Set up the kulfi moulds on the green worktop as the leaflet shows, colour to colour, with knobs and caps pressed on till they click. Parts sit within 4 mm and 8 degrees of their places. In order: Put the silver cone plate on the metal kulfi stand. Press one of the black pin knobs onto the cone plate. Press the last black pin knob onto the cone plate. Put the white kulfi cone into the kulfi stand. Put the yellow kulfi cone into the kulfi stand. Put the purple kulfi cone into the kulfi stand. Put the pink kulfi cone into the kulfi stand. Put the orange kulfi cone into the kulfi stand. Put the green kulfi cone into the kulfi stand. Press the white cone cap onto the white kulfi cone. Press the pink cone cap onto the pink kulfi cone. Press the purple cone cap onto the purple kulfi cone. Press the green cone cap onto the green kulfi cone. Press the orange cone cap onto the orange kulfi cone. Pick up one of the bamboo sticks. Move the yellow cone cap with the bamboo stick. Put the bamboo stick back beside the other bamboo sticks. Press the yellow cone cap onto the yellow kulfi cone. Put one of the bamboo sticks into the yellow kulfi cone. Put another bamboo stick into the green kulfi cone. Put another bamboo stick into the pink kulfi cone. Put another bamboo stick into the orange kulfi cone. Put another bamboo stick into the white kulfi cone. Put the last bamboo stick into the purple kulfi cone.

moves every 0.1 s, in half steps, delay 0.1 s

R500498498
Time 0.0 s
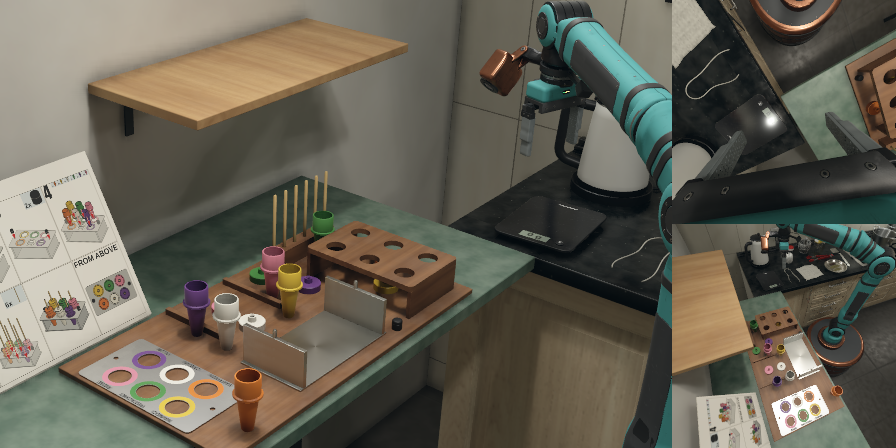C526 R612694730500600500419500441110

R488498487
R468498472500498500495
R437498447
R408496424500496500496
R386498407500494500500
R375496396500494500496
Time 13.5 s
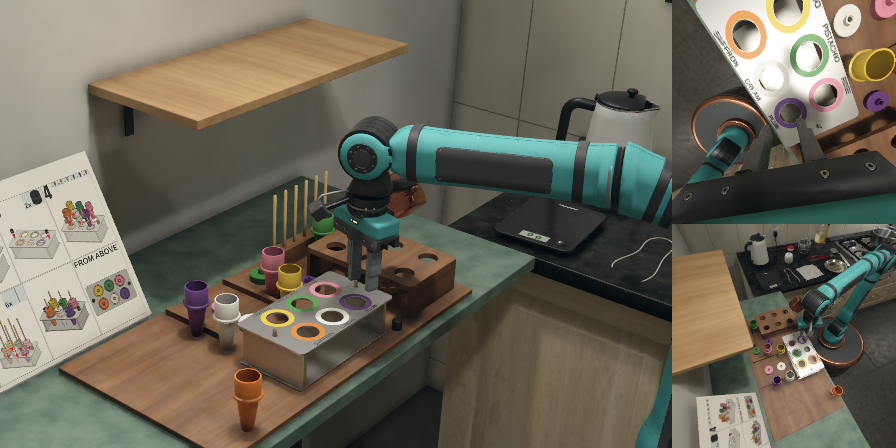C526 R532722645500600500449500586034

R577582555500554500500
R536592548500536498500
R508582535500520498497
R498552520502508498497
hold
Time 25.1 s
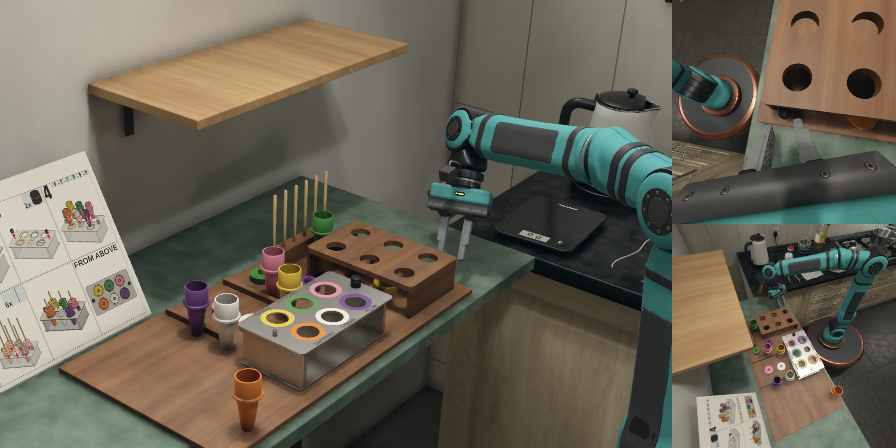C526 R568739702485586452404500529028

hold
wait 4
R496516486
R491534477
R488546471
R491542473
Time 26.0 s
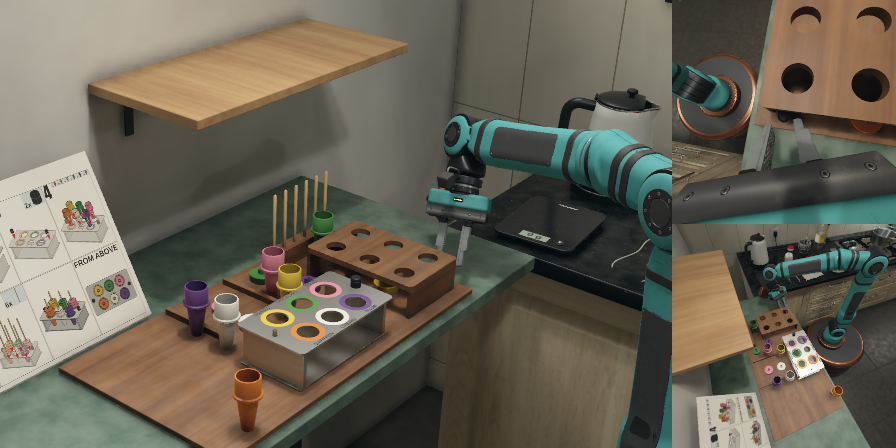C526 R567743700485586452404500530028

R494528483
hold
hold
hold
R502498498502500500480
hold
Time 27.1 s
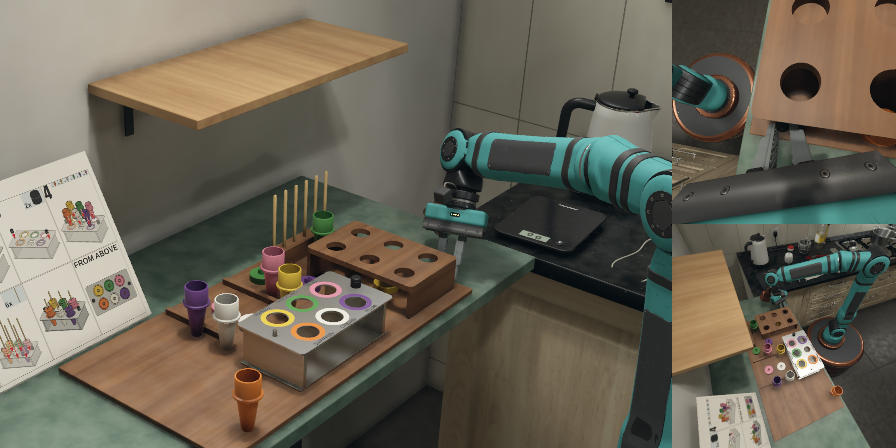C526 R566747698485587453404500530016

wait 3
R509496509
R516492518
R519480520
R514466514
R516440514500498500500
R516416516500496500500
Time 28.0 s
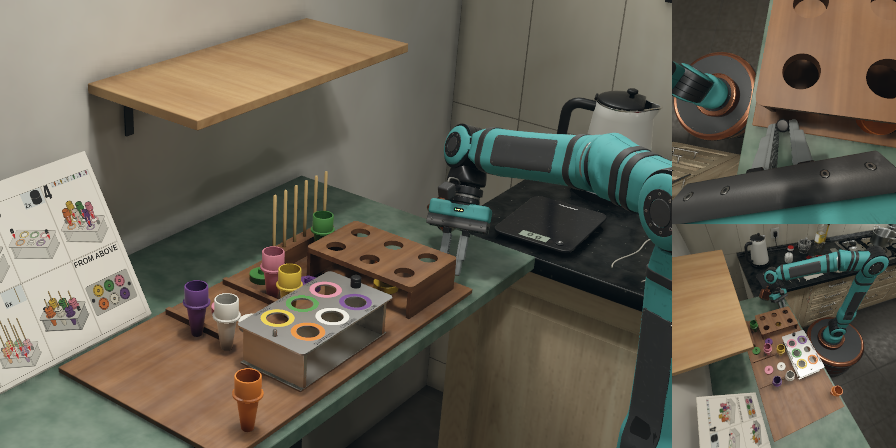C526 R568744701485587453404500530016

R505392505500494500500
R482384482500492500500
R445404444500490500500
R415436410
R392466388498492500500
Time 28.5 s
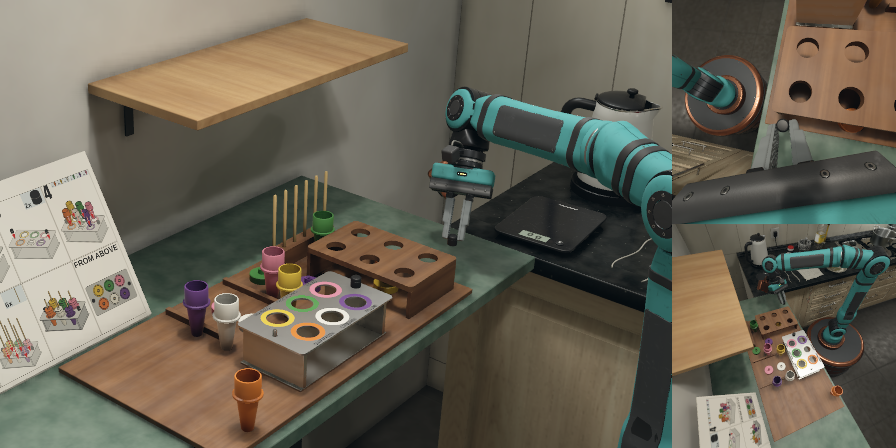C526 R567726700487587453403500526016

R382480377498494500500
R380484375498494500500
R380486373
R382488373498496502500
R382490371498496502500
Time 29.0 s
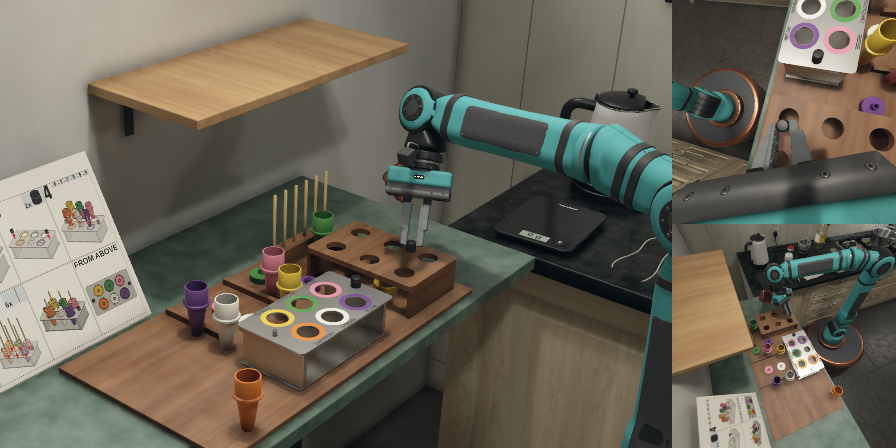C526 R543721675491587452402501521016

R384494371498494502500
R382496371
R384498369498494502500
R384498369
R385498369498496502500
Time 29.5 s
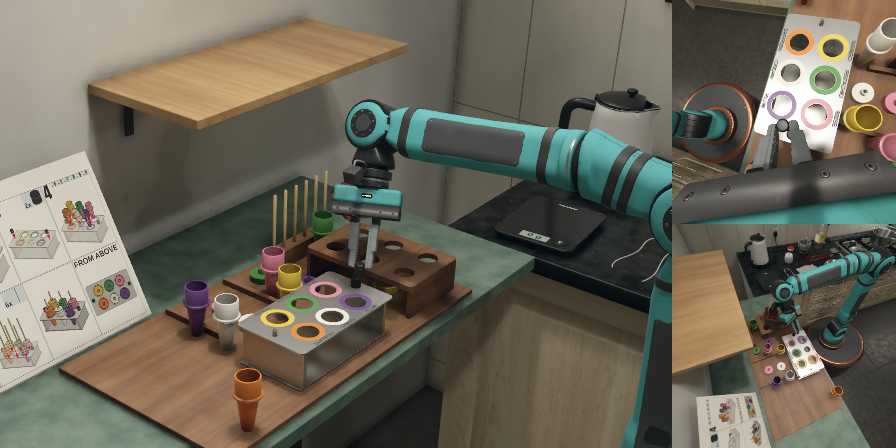C526 R523720652492587452402501517016

R385498369498496502500
R388498372498496502500
R395498380498496502500
R411498398498496502500
R432498420
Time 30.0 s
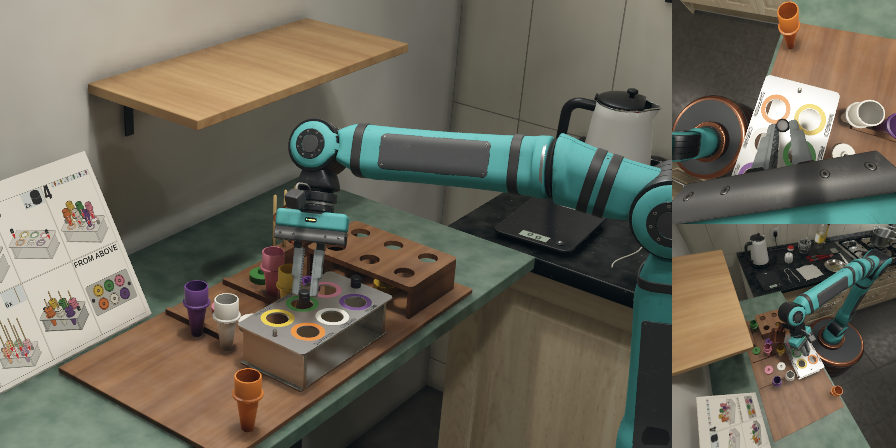C526 R499720625494587451401500514016

R458498449498498500500
hold
hold
hold
hold
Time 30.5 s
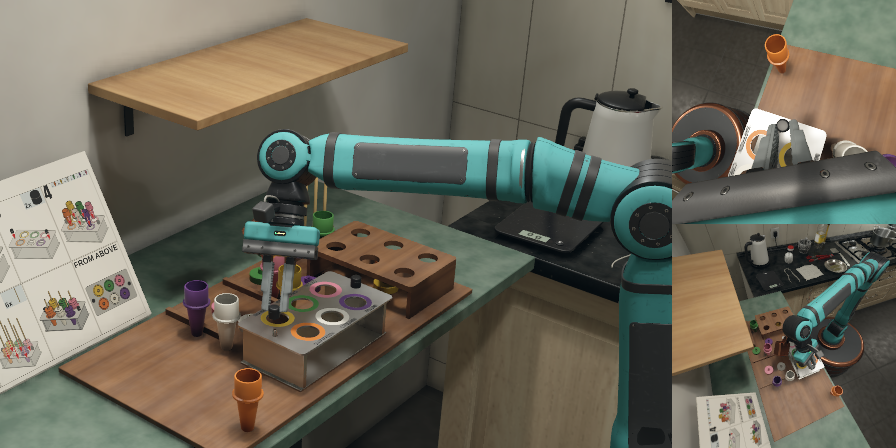C526 R491720617494587451401500512016

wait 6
R504498502
hold
hold
hold
hold
hold
R504504500
R504514500
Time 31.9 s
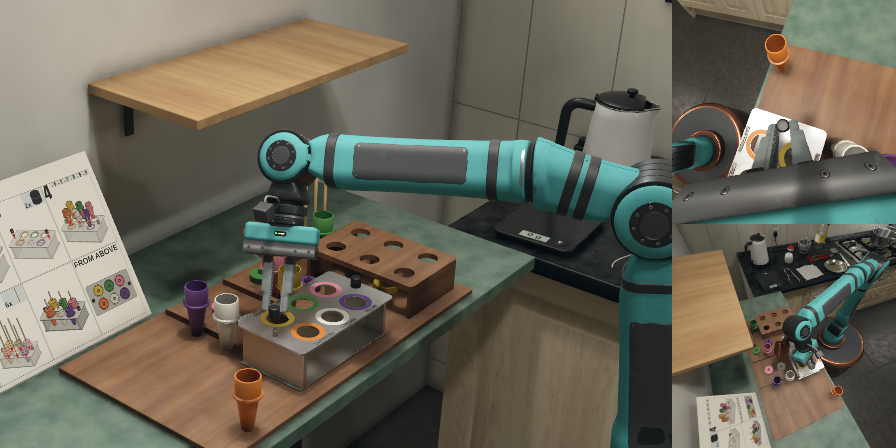C526 R492721617494587450401500512016

R506520501500500502500
R506524501
R504520502502500502500
R504518500
R504516500
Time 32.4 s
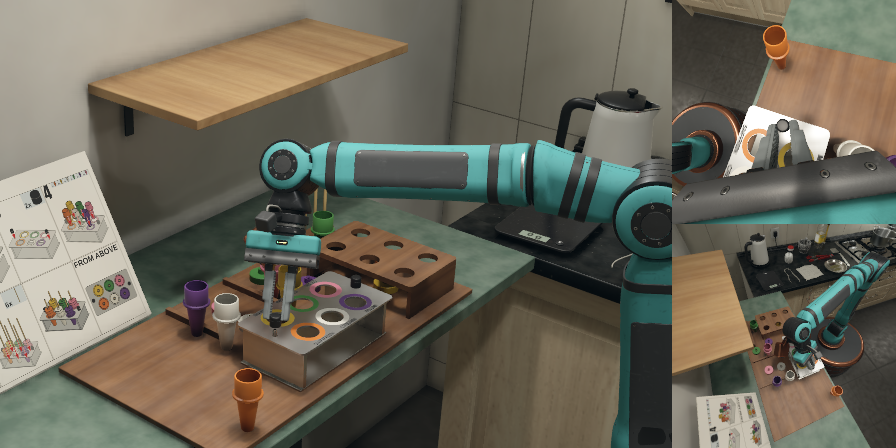C526 R492725617494587451401500512016

R504514500
R502512500
R502512500
hold
R504504500
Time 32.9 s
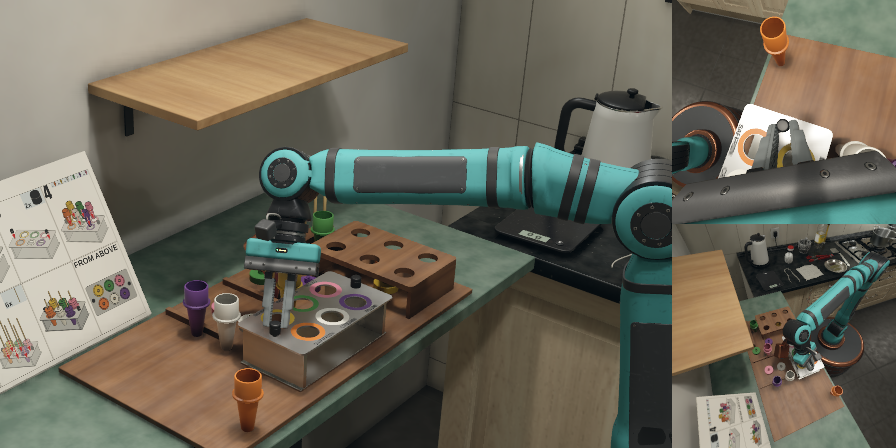C526 R492728617494587451401500512016

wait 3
R502502498
R502506498
R502510498
R502512498
hold
hold
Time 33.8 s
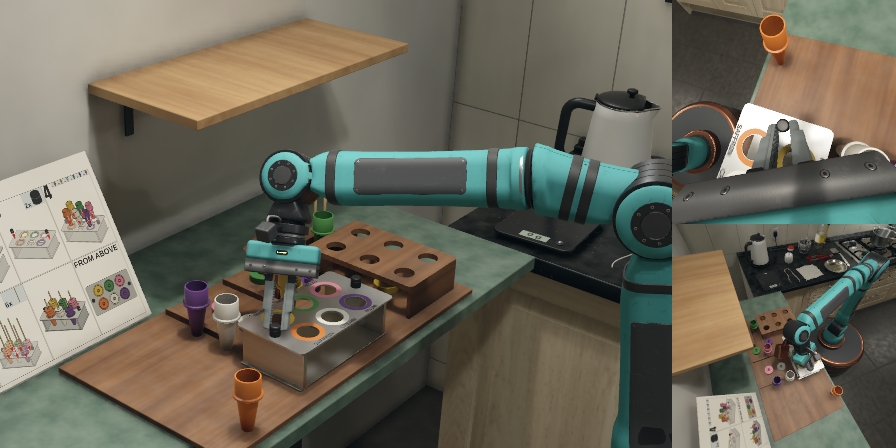C526 R492729617493587451401499512016

R504502498
R504494500
hold
hold
hold
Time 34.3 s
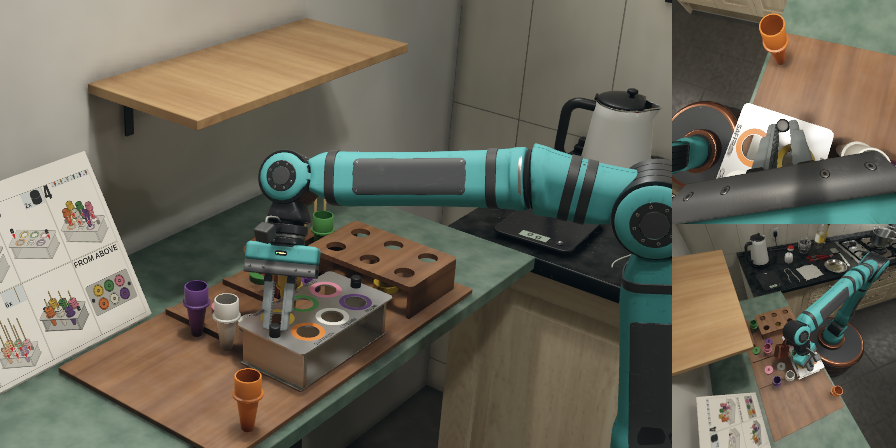C526 R492729617494587451401500512016

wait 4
R504496500
R504498500498500500510
R504498500498500500508
hold
hold
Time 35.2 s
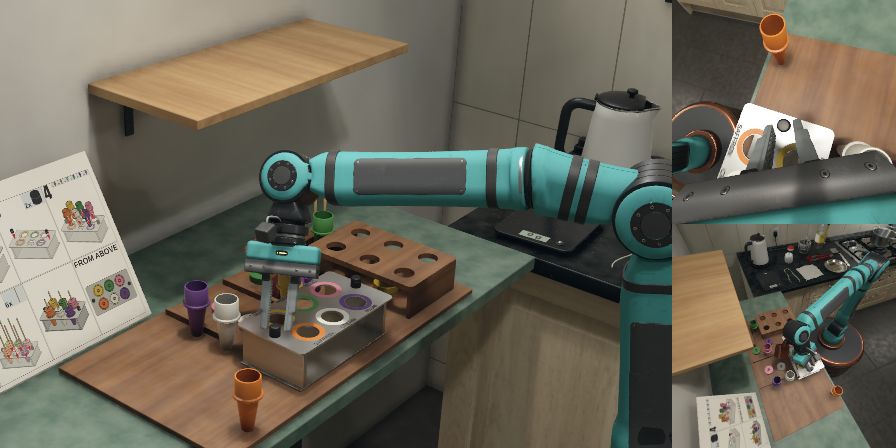C526 R492729617494587451401500513024

hold
hold
R502480504
R503464508
R503454510502500502500
R503458510504500502506
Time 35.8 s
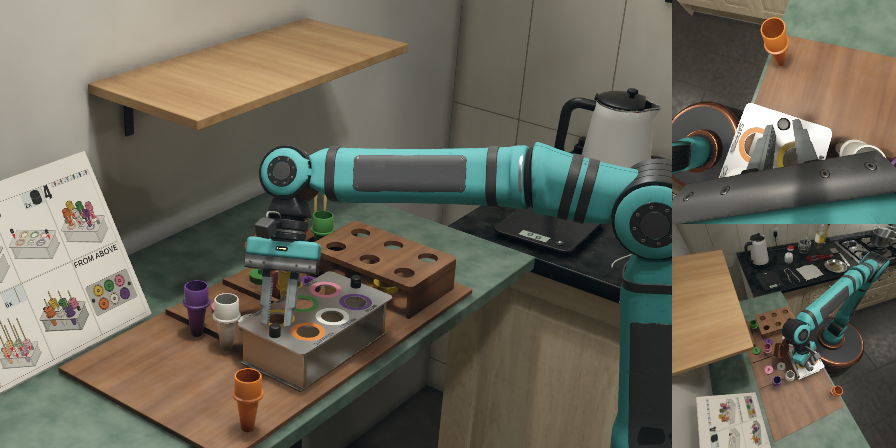C526 R492725618494587451401500513024

R493470513510496501500
R480482520518494500509
R461492531530490500500
R450498538538488499504
R448500538538488499500
